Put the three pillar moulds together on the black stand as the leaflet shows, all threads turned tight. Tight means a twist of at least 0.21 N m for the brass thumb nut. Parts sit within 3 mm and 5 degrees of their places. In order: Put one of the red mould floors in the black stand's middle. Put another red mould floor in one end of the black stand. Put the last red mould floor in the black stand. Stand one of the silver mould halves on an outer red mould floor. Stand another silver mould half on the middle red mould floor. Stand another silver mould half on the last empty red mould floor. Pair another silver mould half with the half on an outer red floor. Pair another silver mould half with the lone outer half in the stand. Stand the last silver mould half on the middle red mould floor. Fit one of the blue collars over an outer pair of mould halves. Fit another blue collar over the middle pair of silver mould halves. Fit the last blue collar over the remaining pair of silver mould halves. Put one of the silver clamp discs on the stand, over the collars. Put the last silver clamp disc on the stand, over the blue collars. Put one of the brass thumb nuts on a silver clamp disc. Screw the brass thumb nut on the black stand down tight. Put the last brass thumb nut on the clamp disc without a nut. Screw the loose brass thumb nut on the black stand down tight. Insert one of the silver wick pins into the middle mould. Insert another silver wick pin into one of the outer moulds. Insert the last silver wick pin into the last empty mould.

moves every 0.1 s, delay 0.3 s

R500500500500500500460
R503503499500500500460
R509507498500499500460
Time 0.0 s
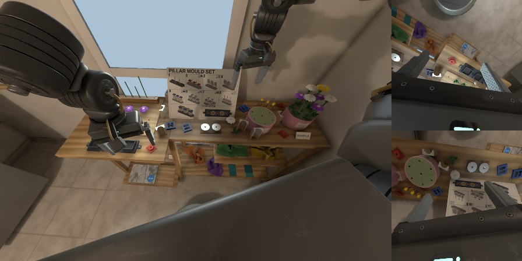C555 R553587374500600500404500471110e597506332 L451598304500600500404500471110e393513293 E483554

R520515498500498500460
R533525497500497500460
R544535495500496500469
R553541493500496500500e539526488
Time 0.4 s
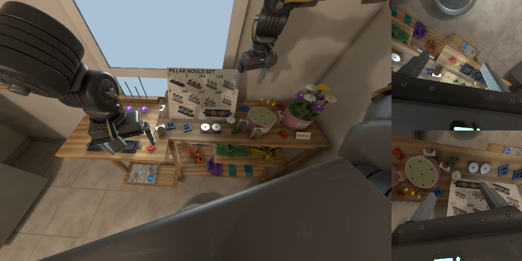C555 R556589373500600500405500470086e599507332 L451598304500600500404500471110e393513293 E483554

R556544493500495500500e540530486
R557544493500495500500e542539484
R557545493500495500500e540542482
R558545493500495500500e535540480
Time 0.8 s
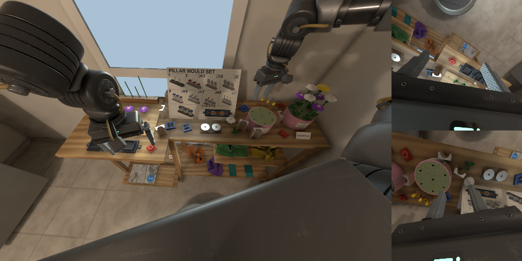C555 R579607371500600500407500463048e617520327 L451597304500600500404500471110e393513293 E483554

R557544493501495499500e531540479
R558545492501495499500e527540478
R555545493500495500500e521535480
R552545494500495500500e516532484
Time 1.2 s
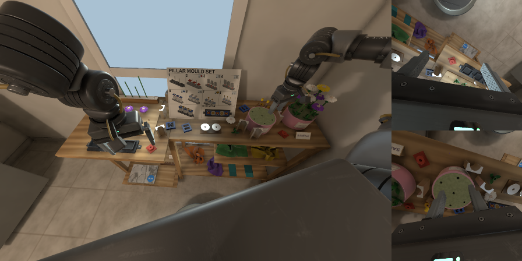C555 R604627368500600500410499456048e633538319 L451598304500600500404500471110e393513293 E483554

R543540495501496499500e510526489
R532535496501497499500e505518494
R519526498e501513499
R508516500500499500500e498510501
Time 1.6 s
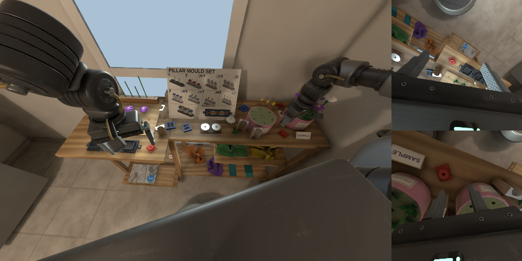C555 R624644365499600499413499450048e639550313 L451597304500600500404500471110e393513293 E483554

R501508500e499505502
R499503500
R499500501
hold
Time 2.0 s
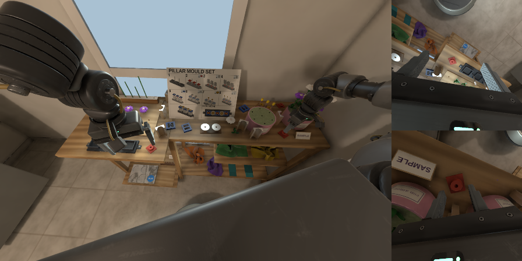C555 R632655364500600499414499448048e640556312 L451598304500600500404500471110e393513293 E483554

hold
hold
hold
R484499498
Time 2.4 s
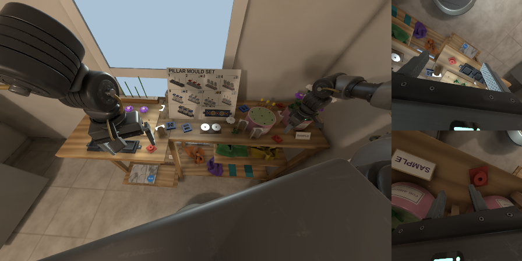C555 R632655365500600500414500448048e640556312 L451598304500600500404500471110e393513293 E483554

R468499495
R457500490
R457500485
R483502484
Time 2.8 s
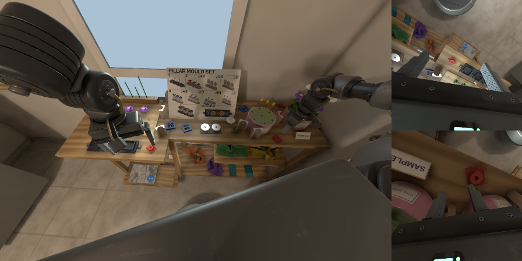C555 R625655364500600500414500448048e640556312 L451598304500600500404500471110e393513293 E483554

R511505485500501500500
R518510489
R511513494
R503509499
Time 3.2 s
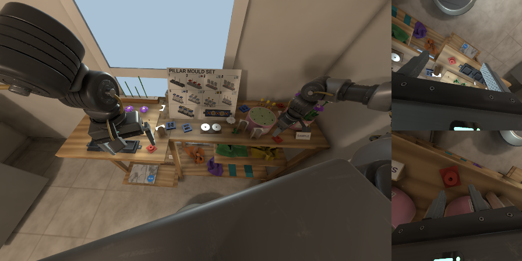C555 R618656357501600500414500449048e642557310 L451598304500600500404500471110e393513293 E483554

hold
R499499500
hold
hold
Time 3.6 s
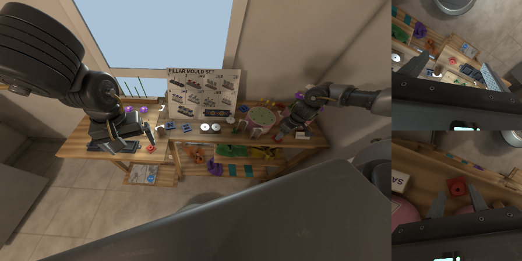C555 R620660356500600500414500449048e642558309 L451598304500600500404500471110e392513293 E483554

hold
R500505501500499500500
R500510501 L499500500
R500511500500499500500
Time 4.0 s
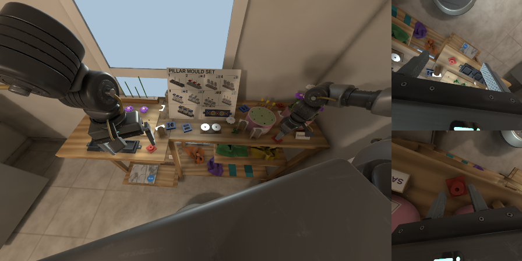C555 R620660356500600500414500449048e642558309 L451598304500600500404500471110e393513293 E483554

R500509499
R500506499
R500503500
hold
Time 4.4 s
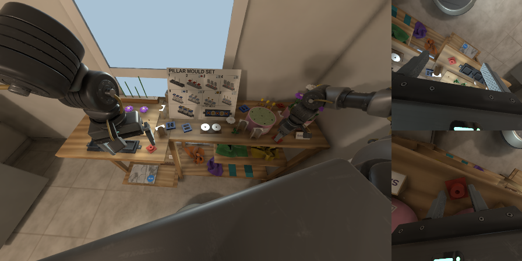C555 R620664356500600500415500448048e641560310 L451598304500600500404500471110e393513293 E483554

hold
R499500500500500500477
hold
hold
hold
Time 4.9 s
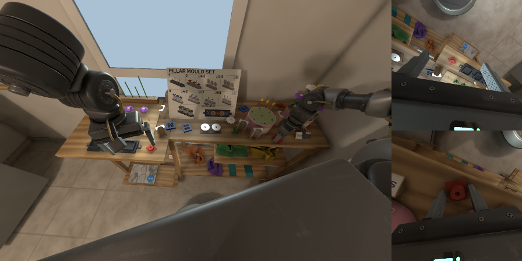C555 R620665356500600500415500448048e641560311 L451598304500600500404500471110e393513293 E483554

hold
hold
R500491500500499500500
R499480501500496500490
R494465503500488500500e504487495
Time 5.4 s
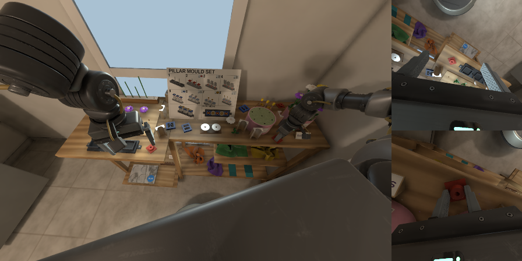C555 R620665356500600500415500448032e641560311 L451598304500600500404500471110e393513293 E483554

R488452506500478500500e502483498 Le500499500
R481446510500467500500
R475446511499458500500
R467445511499454499500
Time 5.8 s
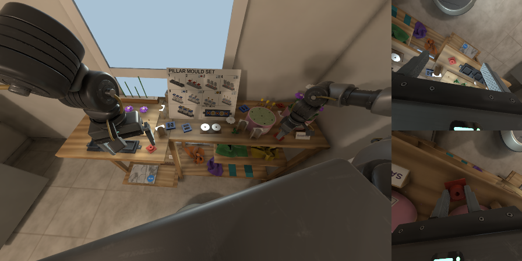C555 R618654357500600500422500437032e642555309 L451598304500600500404500471110e393513293 E483554

R460446510500453499500e482468521
R450452507500452500500e476459524
R443459505500452500500e470457526
R435475501499452500500e463466531
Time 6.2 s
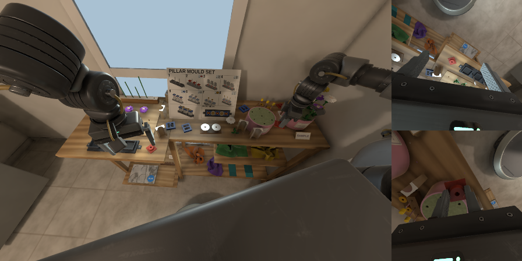C555 R606630362500600500473500404032e638546314 L451598304500600500404500471110e393513293 E483554

R428490499499453500500e457475535
R422498498500454500500e450481537
R422501497500457501500e446485535
R433501496499464501500
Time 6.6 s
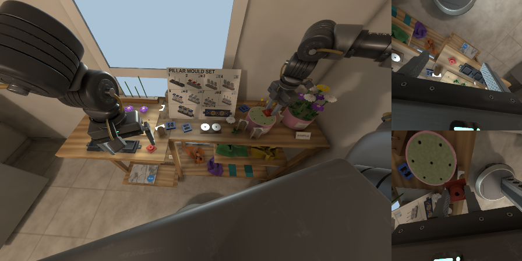C555 R581616363501600500544500410032e622530328 L451597304500600500404500471110e393512293 E483554

R451500496500475501500
R472500497500487501500
R490501499500495501500
R499505500
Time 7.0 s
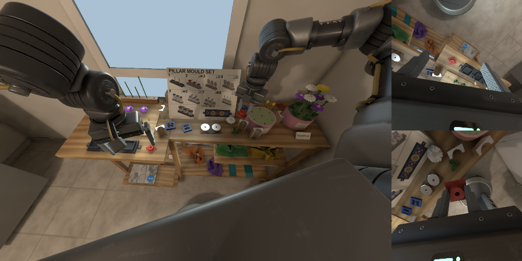C555 R551616361501600500587499450032e602525339 L451598304500600500404500471110e393513293 E483554

R501510500500500501500
R500519500
R499526500
R499525500
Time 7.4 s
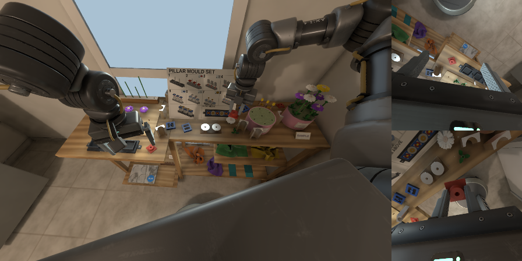C555 R546617361500600500590500457032e599526341 L451598304500600500404500471110e393513293 E483554

R500518500
R500508500
hold
hold
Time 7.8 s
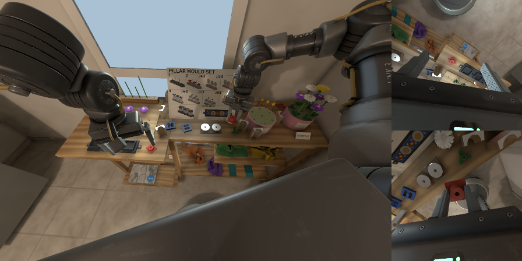C555 R546627361500600500590500457032e599533343 L451598304500600500404500471110e393513293 E483554

hold
R500500500 B501500501
B506500509
B516500525
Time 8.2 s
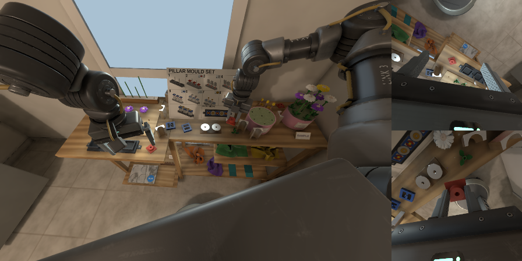C555 R546628361500600500590500457032e598533344 L451598304500600500404500471110e393513293 E483554

B527501542
R495501504 B536502555
L494503504 B542502563
B544503565
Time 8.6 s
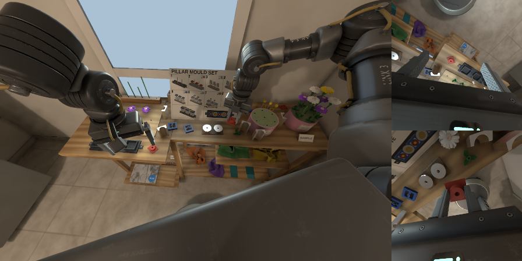C555 R545628362499600501590501457032e594534349 L451597304499600500404500471110e389513294 E483554

B543503564
B537502555
R501499497 B529501542
B519501529
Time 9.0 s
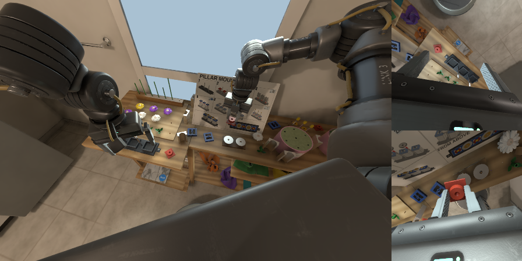C555 R546629361500600500590500457032e595533347 L451598303500600500404500471110e390513291 E483554

R503499497 L503498498 B508500514
B501500511
R503498497 B499500521
B499500538
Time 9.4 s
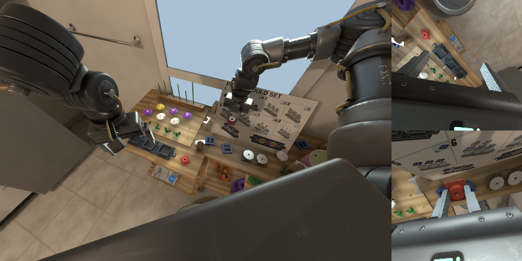C555 R546629361500600500590500457032e599533343 L451598303500600500404500471110e393513292 E483554

R496500501 B500500552
L495502501 B500500562
B500500567
B500500569
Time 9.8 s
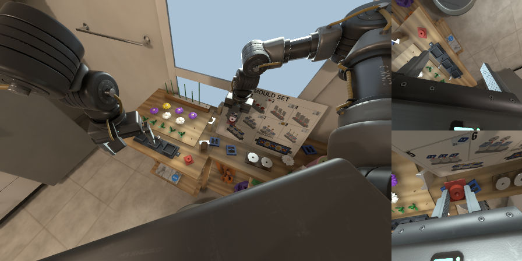C555 R545628361499600500590501457032e594534346 L451597304500600500404500471110e390513291 E483554

B500500567
R501499499 B500500561
B500500550
L500500501 B500500538
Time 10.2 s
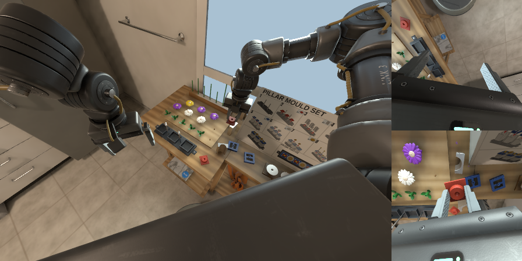C555 R546628361500600500590500457032e595533346 L451598303500600500404500471110e391513290 E483554

R501500500 B500500523
R503500499
L503499500
hold
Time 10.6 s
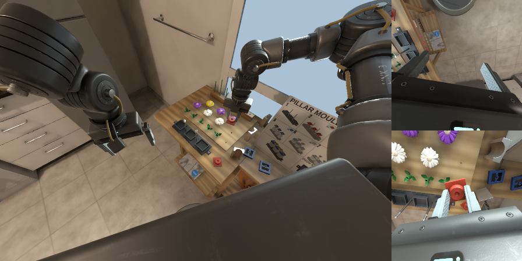C555 R546628361500600500590500457032e598533344 L451598303500600500404500471110e393513292 E483554

hold
hold
R499499499
hold
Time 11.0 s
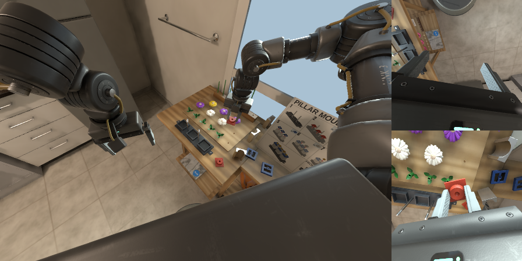C555 R546628361500600500590500457032e598534344 L451598304500600500404500471110e392513293 E483554

hold
hold
hold
R492493500500495500500
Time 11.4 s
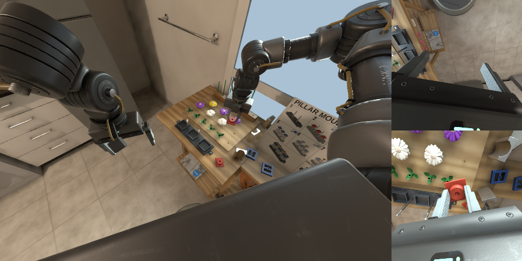C555 R546628361500600500590500457032e599533344 L451598304500600500404500471110e393513293 E483554

R482488500500488500500
R466489500500478500500
R452495501500469500500
R440499502500462500500
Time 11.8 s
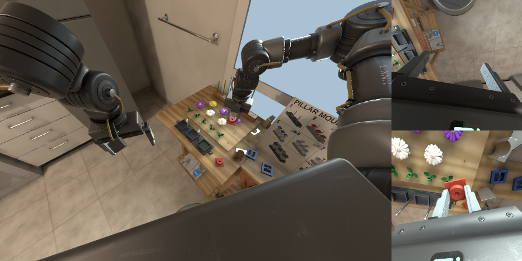C555 R545627361500600500591500460032e597533343 L451598304500600500404500471110e393513293 E483554

R434500502500458500500e436492510
R435503501500457500500
R439508501501459500500
R452520501501468501500
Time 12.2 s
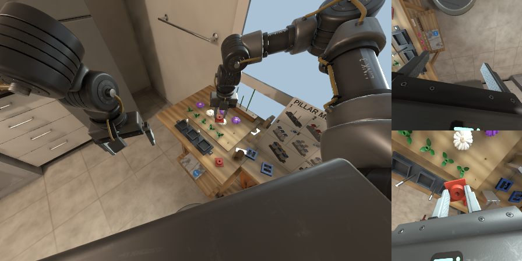C555 R525624362500600500600500502032e579530349 L451598304500600500404500471110e393513293 E483554

R466531501500477501500
R482542501500487501500
R495549501
R500547501
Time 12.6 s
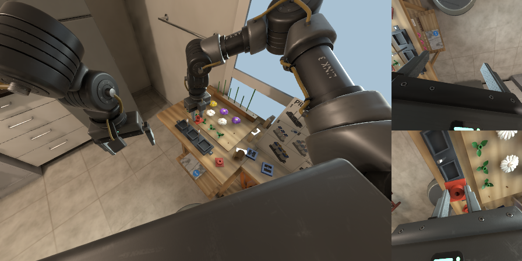C555 R498631362500600500580500560032e550534351 L451598304500600500404500471110e393512293 E483554

R501541500
R501529499e493519500
R501518499
R500508500
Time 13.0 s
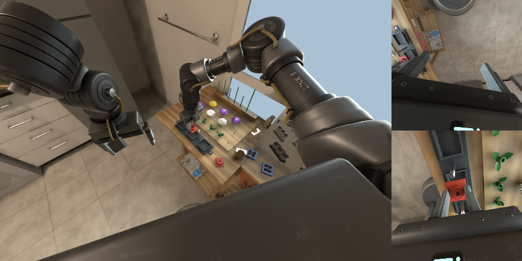C555 R495648362500600500575500566032e545545351 L451598304500600500404500471110e393512293 E483554

R501502500500500500500
R501500500
hold
hold
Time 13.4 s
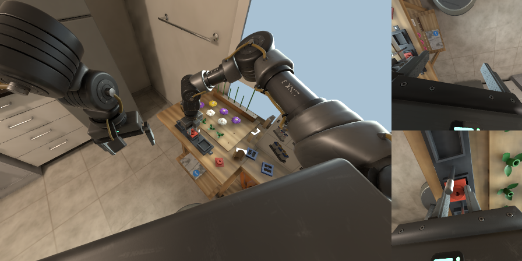C555 R495657362500600500575500566032e544551352 L451597304500600500404500471110e393512293 E483554

R501500500
R502500500
R502501499500499500500
R501503499
R500505500
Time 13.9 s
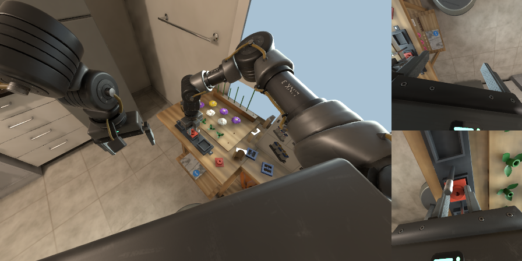C555 R495657362500600500575500566032e544551352 L451597304500600500404500471110e393512293 E483554

R500505500
R500504500
R500504500
R500504500
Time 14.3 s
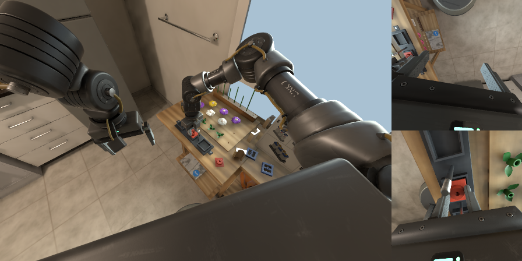C555 R496659362500600500574500567032e544552352 L451597304500600500404500471110e393512293 E483554

R500504500
hold
hold
R500500500
